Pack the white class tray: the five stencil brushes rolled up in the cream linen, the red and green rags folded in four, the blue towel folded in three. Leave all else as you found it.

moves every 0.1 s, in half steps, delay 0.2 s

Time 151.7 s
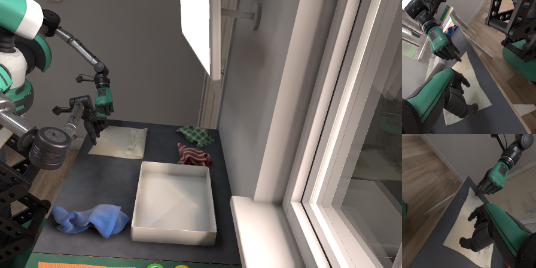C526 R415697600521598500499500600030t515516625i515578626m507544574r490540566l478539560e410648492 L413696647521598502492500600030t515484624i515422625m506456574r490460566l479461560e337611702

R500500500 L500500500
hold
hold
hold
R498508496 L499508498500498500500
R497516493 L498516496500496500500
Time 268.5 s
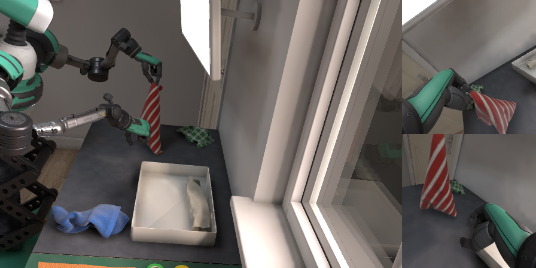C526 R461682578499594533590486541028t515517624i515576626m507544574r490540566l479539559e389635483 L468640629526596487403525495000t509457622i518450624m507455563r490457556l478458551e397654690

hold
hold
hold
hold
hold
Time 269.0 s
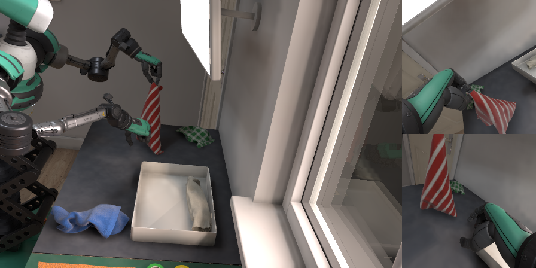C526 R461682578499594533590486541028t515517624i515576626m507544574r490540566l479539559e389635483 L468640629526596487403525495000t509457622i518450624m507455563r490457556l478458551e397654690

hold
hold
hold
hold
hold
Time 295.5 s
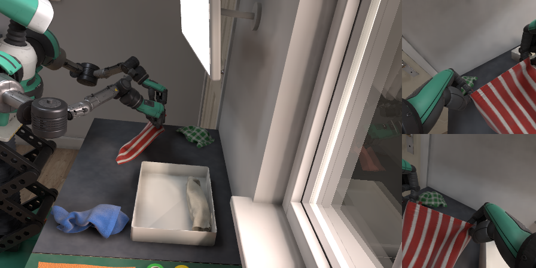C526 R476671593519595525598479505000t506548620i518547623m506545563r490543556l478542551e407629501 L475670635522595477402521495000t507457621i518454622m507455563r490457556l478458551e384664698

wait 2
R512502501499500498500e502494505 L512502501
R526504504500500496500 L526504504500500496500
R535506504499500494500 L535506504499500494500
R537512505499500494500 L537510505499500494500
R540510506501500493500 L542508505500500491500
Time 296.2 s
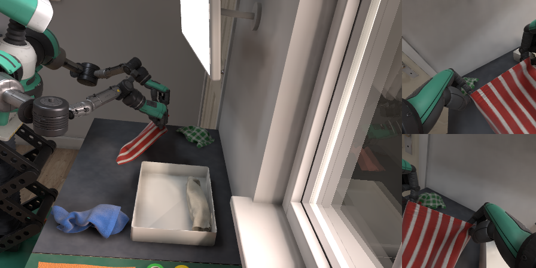C526 R480671593521594525597477505000t506548620i518547623m506545563r490543556l478542551e408629502 L479670635524594477403523496000t507457621i518454622m507455563r490457556l478458551e384664697

R542508505502500490500 L543510507500500491500
R542508505500500491500 L542508505500500491500
R542508505501500493500e511504519 L540508506500498491500
R541510503501502493500e511504519 L540508506500498491500e513498490
R541508503500502491500e509508520 L542510505501500493500
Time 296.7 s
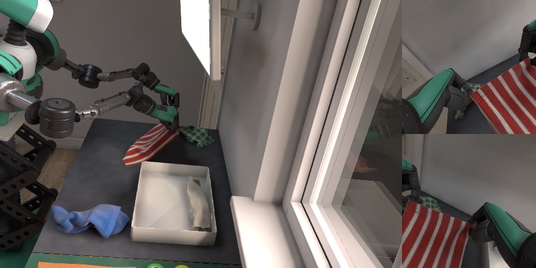C526 R492674595527593526595471505000t506548620i518547623m506545563r490543556l478542551e410632507 L491673637530593477405530496000t507457621i518454622m507455563r490457556l478458551e387665694

R542508505500500491500e510510522 L543508507500500491500
R542510505500500491500e507510521 L542510505500500491500
R541510503500500491500 L542510505500500491500
R540506501500500491500 L540506506500500491500
R534508502501500493500 L533508505499498494500
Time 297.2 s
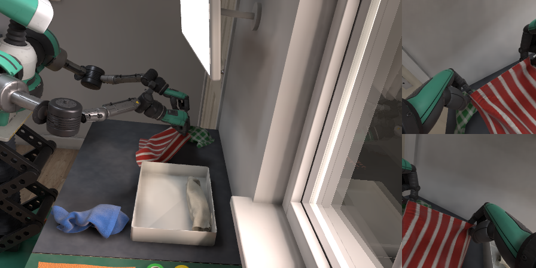C526 R504677596534590526593464505000t506548620i518547623m506545563r490543556l478542551e413633513 L503676638536590478407536496000t507457621i518454622m507455563r490457556l478458551e391665690

R528506503 L528506503499498494500
R514502502501502497500 L516502501
R504500500
hold
hold
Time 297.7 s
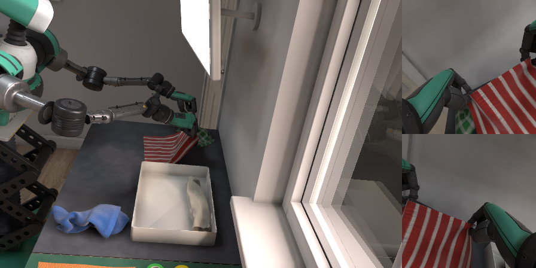C526 R511678597538589526591460504000t506548620i518547623m506545563r490543556l478542551e415636518 L510677639540589478409541495000t507457621i518454622m507455563r490457556l478458551e394664686

hold
hold
R489498494499498498500 L486500493
R475498489498498496500 L471500489499498498500
R467498484498498496500 L460500485501496497500
R465500485497498497500e488496468 L458500484501496497500
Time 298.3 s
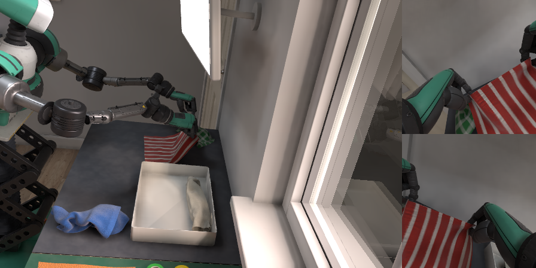C526 R510678597538589526591459505000t506548620i518547623m506545563r490543556l478542551e415636517 L509677638541588477409541495000t507457621i518454622m507455563r490457556l478458551e393665686

R465500485497498497500 L458500484501498497500
R466500487497498497500 L458502486501498497500
R466502489 L461502487499498498500
R468506493499498498500 L464504488499498498500
R470508492498498496500 L465508490501498497500
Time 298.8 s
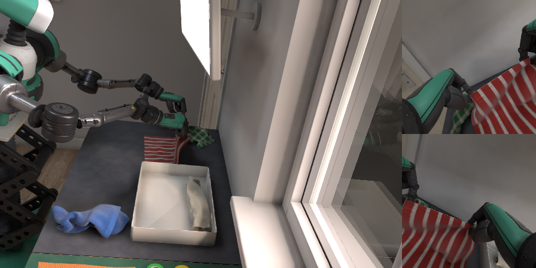C526 R501678593541588524590456508000t506548620i518547623m506545563r490543556l478542551e411636508 L498677635544587480410544493000t507457621i518454622m507455563r490457556l478458551e387670689

R470510492 L465512492501498497500e476510511
R469512494497500499500 L465514492499498498500e476508511
R471514494497500497500 L465514492499498498500e477512508
R471516494498498496500 L465518492
R471518494499498498500 L468518493502498499500
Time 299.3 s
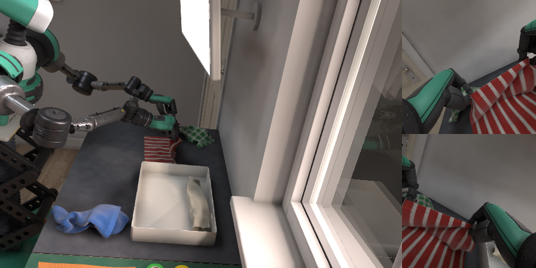C526 R493681590543587523589454509000t506548620i518547623m506545563r490543556l478542551e407638503 L489680632547586480412546491000t507457621i518454622m507455563r490457556l478458551e380673691

R471518494499498498500e489504485 L468516493501496497500
R471520494498498496500 L468520493
R471522494 L468522493501498497500
R473524493498500496500 L470524492500498496500
R473526493 L471526494
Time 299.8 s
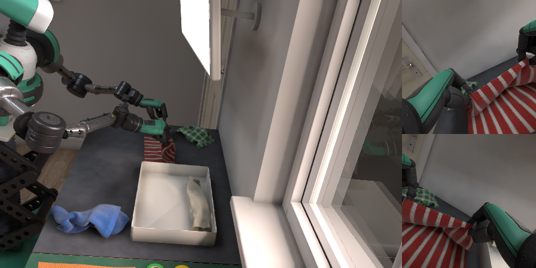C526 R485686588545586523587452511000t506548620i518547623m506545563r490543556l478542551e404641499 L480685630549585482413548489000t507457621i518454622m507455563r490457556l478458551e374678693

R473528495499500498500 L473528493499500498500
R474530496 L473530493
R473534495 L473532495
R476532496e491510495 L476530496
R480526496 L480526496
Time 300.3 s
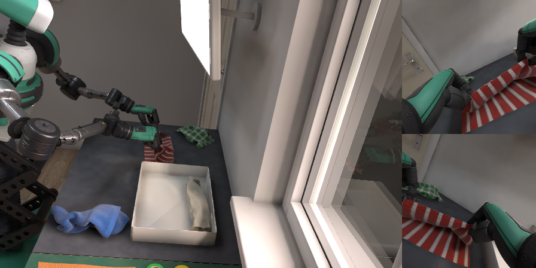C526 R478693587547586522586450512000t506548619i518546623m506545563r490543556l478542551e401645496 L472692628551584482414550488000t507457621i518454622m507455563r490457556l478458551e366681693

R490514498 L488516499
hold
R500500500
hold
R500496500 L500498500
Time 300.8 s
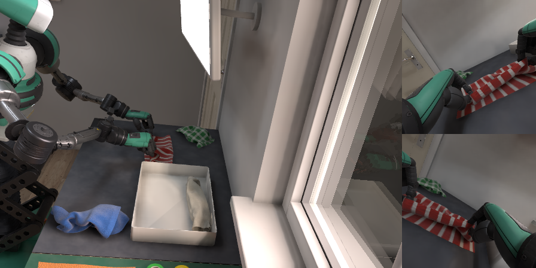C526 R474699586547586522586450512000t506548619i518546623m506545563r490543556l478542551e399647495 L468698627551584482414550488000t507457621i518454622m507455563r490457556l478458551e362683693

R508484503 L507486501e513492505
R517472503 L517472503
R524464504 L522462505
R528458505 L525460506
R531458506 L528460505
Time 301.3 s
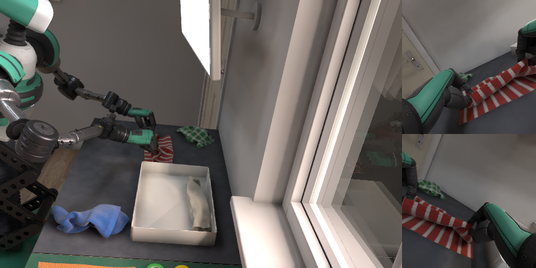C526 R476695586547586522586450512000t506548619i518547623m506545563r490543556l478542551e400646496 L471694628551584482414550488000t507457621i518454622m507455563r490457556l478458551e364682693

R534466507 L531464506
R540472506e518480516 L539472509
R547476507 L546478510
R552480509 L552482509
R554484508 L554484508
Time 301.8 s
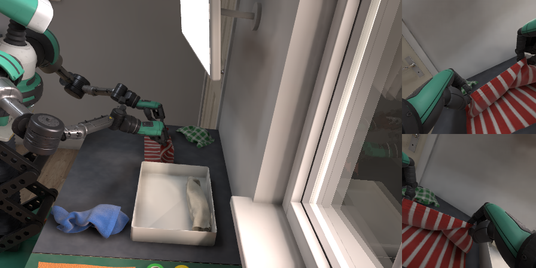C526 R486686588547586522586450512000t506548619i518547623m506545563r490543556l478542551e403642498 L480685630551584482414550488000t507457621i518454622m507455563r490457556l478458551e372679692

R546488505 L545486506
R530492504 L528492505
R508498503 L507500501501500497500
R490506498501500497500 L488506497
R475516494e490508487 L472514495501500497500e480508509
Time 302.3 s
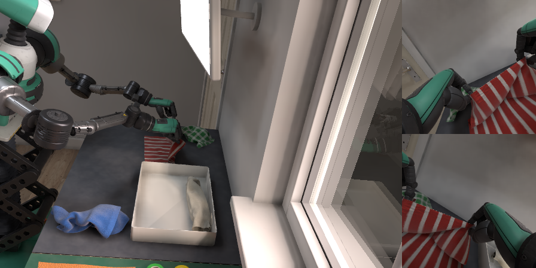C526 R497683590547586522586450512000t506548619i518547623m506545563r490543556l478542551e408640505 L491682631551584482414550488000t507457621i518454622m507455563r490457556l478458551e380676689

R468520493500500496500e486510484 L464520494500500496500e473510512
R466524493500500496500e485514482 L462524493
R466526493501500497500e484518483 L462526493501498497500
R468528493501500497500e485518487 L466528493501498497500
R470530492 L470530492499500498500
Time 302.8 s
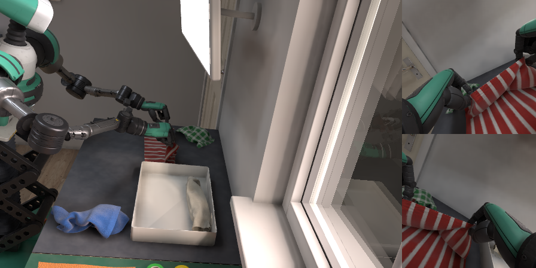C526 R490688589549584523584448512000t506548619i518546623m506545563r490543556l478542551e405642501 L483687630554583483416552489000t507457621i518454622m507455563r490457556l478458551e374678691

R471532494499500498500 L471532494
R473532495 L473532495501500497500
R478530495 L476530496
R480524496502500499500 L480524494
R488514497 L488514497
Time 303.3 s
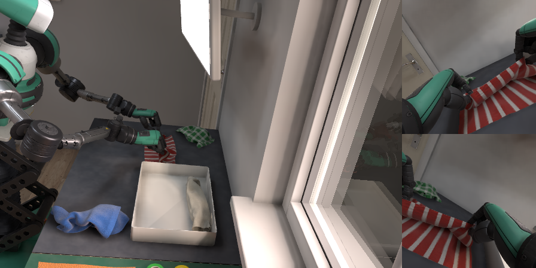C526 R483696587551583522583446512000t506548619i518546623m506545563r490543556l478542551e401647498 L475695628556581483417554489000t507457621i518454622m507455563r490457556l478458551e366683691

hold
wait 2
Rt510507498i501491496m500500501r500500501l500500501 L500498500t509487496i501509496m500500501r500500501l500500501
R497498499t510499501i500499499m500499505r500498503l501499503 Lt508495499i499500500m500501505r500501502l501502504
Rt509489504i498510502m500498509r500498506l501498507 L498498501t508506502i498489503m500501509r500501505l501502506
R497498499t509487505i498512503m500499505r500498508l500499505 L496498502t508508503i498488503m500501508r500502505l501502506
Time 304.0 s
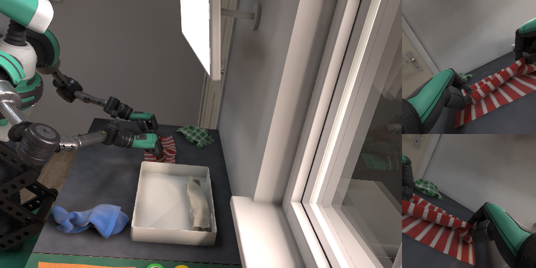C526 R481699586551583523583446511000t506548619i518547623m506545563r490543556l478542551e400649497 L473698628556581483417554489000t507457622i518454622m507455563r490457556l478458551e363684691

R497500499t511480505i497518503m500500506l500499502 Lt510514503i497482503m500500506l500501504
R496500500t511486504i498513503m500500502r500500504l500500502 L496498500t506507502i498490502m500500502r500500502l500501503
Rt503491501i499509501m500500502 Lt501507500i499493500m500500502r500500502l500500502
R496498500498500501500t499499500i500502500m500500502 L496500502499500503500t499502500i500499500r500500502
R495498498499500503500t498498499i500503499l500500501 L496500502t499504500i500496500r500500502
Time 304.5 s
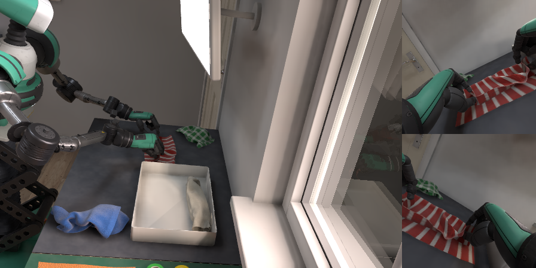C526 R480699586551583523583446511008t517530625i515563626m506544573r490540565l478539557e400649497 L472697628556581483417554489007t516469625i515437626m507456573r490459562l478461558e363684691

R495498498t498501499i500500499 L495498502t499501500i500498500r500500502
R494500496t499498500i500502500 L490500502501500502500t500503500i500497500
R489500494499500503500t500498500i500502500l501499501 L488500503t500501500i500499500r500501501
R485500491 L485500507499500503500t500502500i500498500
R481498491t500498500i500502500e493490490 L480500509t500502500
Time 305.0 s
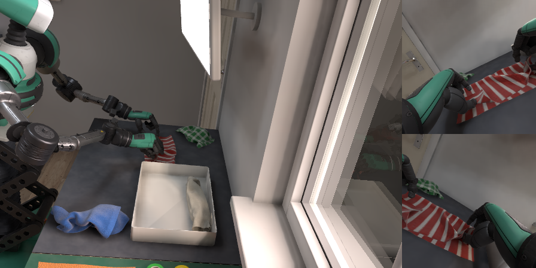C526 R479698586550584523584447511012t515528624i515566625m506544575r490540566l478540559e399649496 L471697628554582483416553488012t515473625i515434625m507457575r490459565l478461560e362684692

R478500490501500502500 L476500511499500503500
R477498488 L475500513i500499500
R474502486499500503500t500499500 L473500512499500503500
R474500486498500505500t500497500i500503500 L473498512500500504500t500502500i500498500
R469492485499500507500t500497500 L469492514501500506500t500503500i500497500e489480529
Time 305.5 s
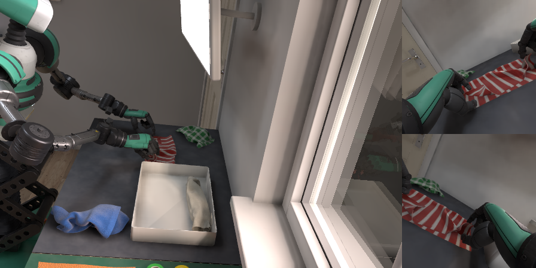C526 R473698583548585523585448511016t515525624i515569625m506544575r490540566l479539560e396647493 L465698631553583482415551488016t515475625i515432625m507457575r490460566l478461560e358682696

R468484482500500509500 L465484516500500509500t500502500i500498500e491474533
R469474481498500514500t500496500i500504500 L466474518498500514500t500504500i500496500e494472531
R474466481497500517500t500497500i500503500 L472466515497500517500t500502500i500498500
R483456486498500519500t500496500i500504500 L482456515498500519500t500505500i500495500
R492448488497500521500 L492450512499500522500t500502500i499498500
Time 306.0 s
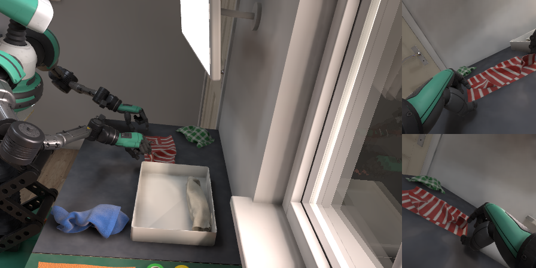C526 R465696578542588522589455512021t515522624i516572625m506544575r490540566l479539560e392643487 L457695635546587482411545488020t515478625i515428626m507457575r490460566l478461560e354677703

R498446492497500521500t500496500i499504500 L498446510499500522500t500505500i499496500
R499452494498500519500 L499450507498502519500i500497500
R498470496499500512500i500502500 L499468503499502512500
R499488498 L498488501500500504500
hold
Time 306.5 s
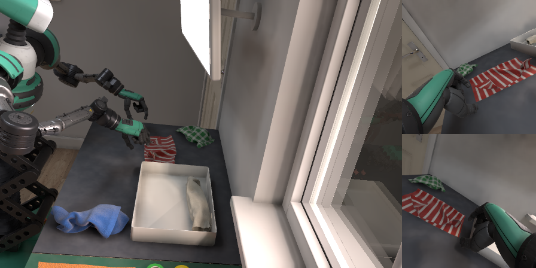C526 R462683575525595519595472513029t515516624i515578625m506544575r490540566l479539560e391634484 L453682637530593479405528487029t515484625i515423626m507457575r490460566l478461560e361671706

hold
hold
R505498502497492503500t500498500i500501500e505486502
R513498505493486510500t500497500i500502500
R519498507491482515500i500502500
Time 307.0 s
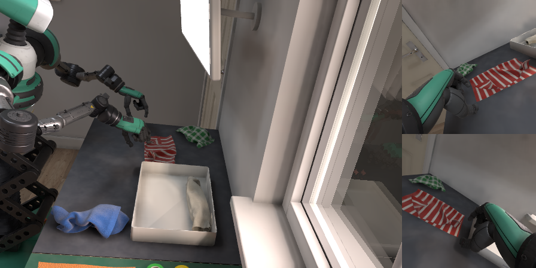C526 R462682575523596519596475514031t515515624i515579625m506544575r490540566l479539560e391634484 L453681638528594479404526487030t515485625i515422626m507457575r490460566l478461560e363670706

R519496507491478515500t500498500i500502500
R521496508490476516500t500498500i500502500
R524496509488474517500t500498500i500502500
R524496509485472516500t501498500i500503500
R524496509485472516500t501498500
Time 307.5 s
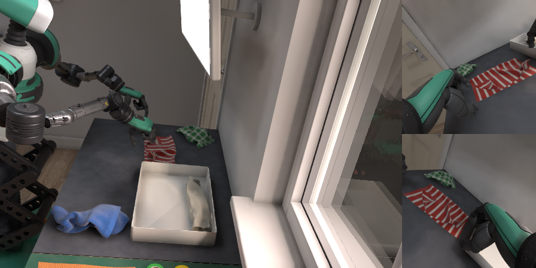C526 R466681577506599513593490534036t515512624i515582625m506544575r490540566l479539560e396629488 L453681638528594479404526487030t515485625i515422626m507457575r490460566l478461560e363671706

R524496509482472515500t500497500i500502500
R522496510482472513500i500502500
R520496511483474512500t500497500i500502500
R518498511487476510500i500502500
R516498510488480508500t500498500i500503500
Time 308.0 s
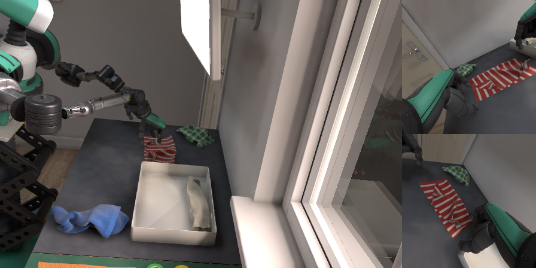C526 R472680579490600498581509558041t515508624i515585625m506544575r490540566l479539560e405625497 L453681638528594479404526487030t515485625i515422626m507457575r490460566l478461560e363671706

R514498507489484505500t500498500
R511498506491488504500t500497500i500502500
R507502506495492502500t500498500
R504512505i500501500
R503528503
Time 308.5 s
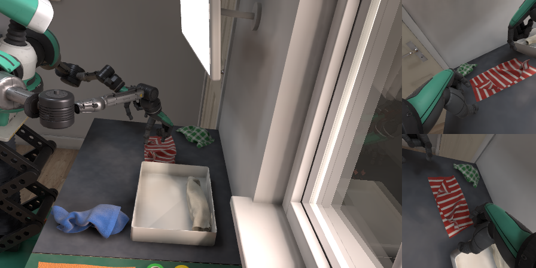C526 R476680581485598486570520569046t515505624i515588625m506544575r490540566l479539560e411624506 L453681638528594479404526487030t515485625i515422626m507457575r490460566l478461560e363671706

R503546503e503512507
R503558503
R501558502
R500552500 L500500500
R497540499
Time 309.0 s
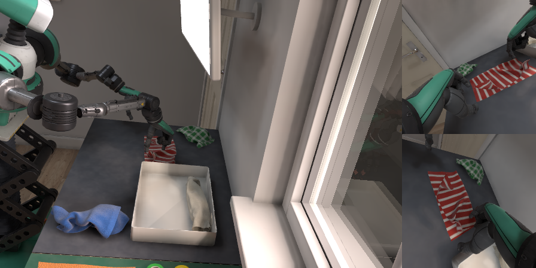C526 R476691582485598486569521569047t515504624i515589625m506544575r490540566l479539560e412627509 L453681638528594479404526487030t515485625i515422626m507457575r490460566l478461560e363670706

R495530498
R493520499
R492512497
R489506494
R485502491
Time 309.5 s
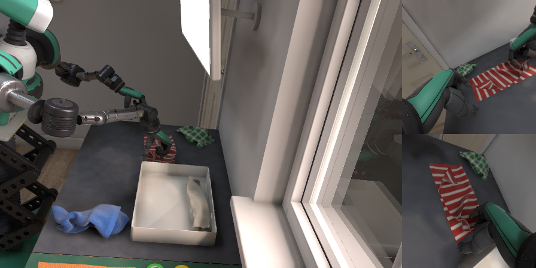C526 R476700581485598486569521569047t515504624i515589625m506544575r490540566l479539560e412632509 L453681638528594479404526487030t515485625i515422626m507457575r490460566l478461560e363670706

R482500490
R480498489
R480498489
R479498488e489490481
R481500487
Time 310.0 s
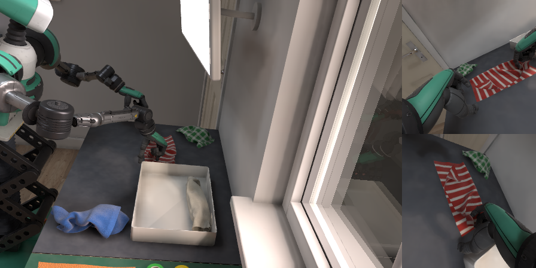C526 R471700579485598486570520569047t515504624i515589625m506544575r490540566l479539560e409632505 L453681638528594479404526487030t515485625i515422626m507457575r490460566l478461560e363670706

R481500487
R481500487
R481500487
R481500487
R481500487
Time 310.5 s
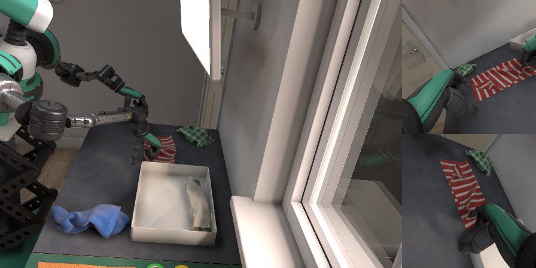C526 R466700575485598486570520569047t515504624i515589625m506544575r490540566l479539560e406631500 L453681638528594479404526487030t515485625i515422626m507457575r490460566l478461560e363670706

R480500485
R481500482
R481500482
R477496480500498500500t500502500i500498500
R473486475503494497500t500505500i500495500m500500499l500500499
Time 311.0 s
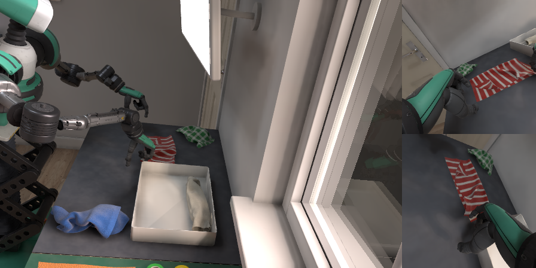C526 R461701571485598486570520569047t515504624i515589625m506544575r490540566l479539560e402631495 L453681638528594479404526487030t515485625i515422626m507457575r490460566l478461560e363670706

R471474469506488493500t500502500i500498500l500501500
R473460464509482491500t500502500i500498500
R478450462511478491500t500508500i501492500m500500498r500500498l500500499
R491446460510478493500t500503500i500497500m500500501r499500500l500499500
R501446460508480494500t500505500i500495500m499500500r500500499
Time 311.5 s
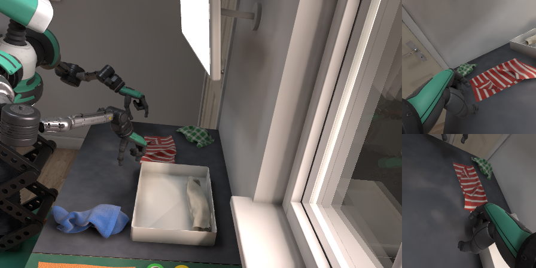C526 R454694563492599490563513577041t515508624i515585625m506544574r490540566l479539560e393629485 L453681638528594479404526487030t515485625i515422626m507457575r490460566l478461560e363670706

R512442459508480494500t499500500i499500500m500500501r500500501l500500501
R515442460507480497500t500502500i500496500l501500500
R515446465505482498500t501509499i501489499m500500498r500500498l501501498
R512456473505486498500t500501500i500498500m500500501r500501500l501500500
R506474484504492498500i500504500m500500501r500500501l500500501
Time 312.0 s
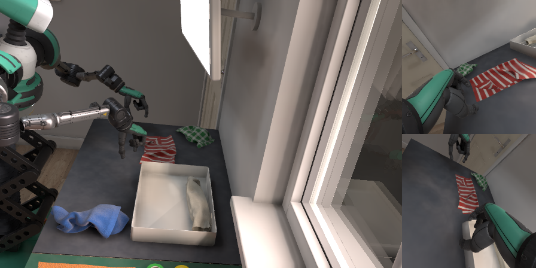C526 R456679553499600498547502588032t515514624i515578625m506544574r490540566l479539560e383627478 L453681638528594479404526487030t515485625i515422626m507457575r490460566l478461560e363670706

R502492495l500500501
hold
hold
hold
hold
L506502489505500506500t500502500i500498500
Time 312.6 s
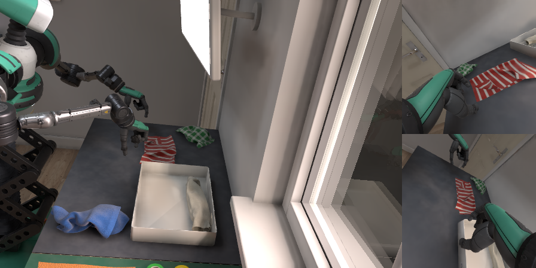C526 R457674551500600500543500590032t515514625i515579625m506544574r490540566l479539560e382626478 L453681638528594479404526487030t515485625i515422626m507457575r490460566l478461560e363670706

L512502477510498513500
L516502468513498518500t500503500i500497500
L517504464515500519500
L517504459516500521500t500503500i500497500
L518504459519500522500
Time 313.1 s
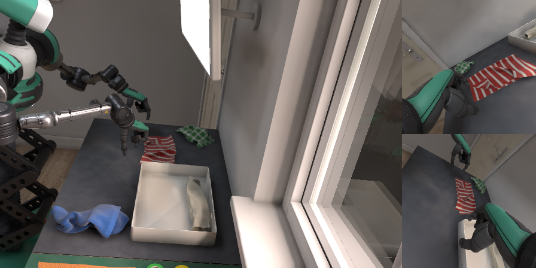C526 R457674551500600500543500590032t515514625i515579625m506544574r490540566l479539560e382626478 L456682633518597486402517488034t515487625i515419626m507457575r490460566l478461560e371672700

L518504459519502522500t501504500i500496500
L518506459519502522500i500498500
L517508459518502520500t500504500i500496500
L517508461519504518500
L516508467519504518500t500503500i500496500
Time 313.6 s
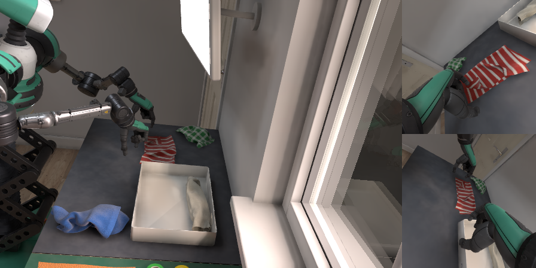C526 R457674551500600500543500590032t515514625i515579625m506544574r490540566l479539560e382626478 L460684622497600503401498490041t515492625i515415626m507457575r490460566l478461560e390671683

L513512470516504517500e536476457
Re500492500 L510524474516506515500
L510534478517508512500
L508542483513508509500
L505542487509506505500
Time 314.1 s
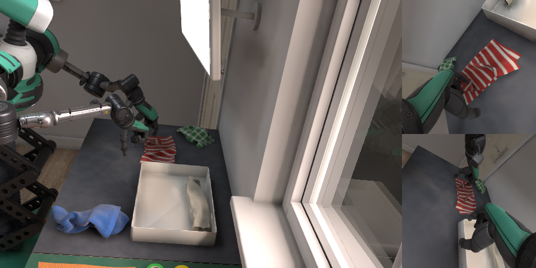C526 R457674551500600500543500590032t515514625i515579625m506544574r490540566l479539560e382626478 L463688614482596520402483493046t515495625i515411626m507457575r490460566l478461560e400665670

L500536496503504503500
L499526503
L498518505
L498514505
L498508505
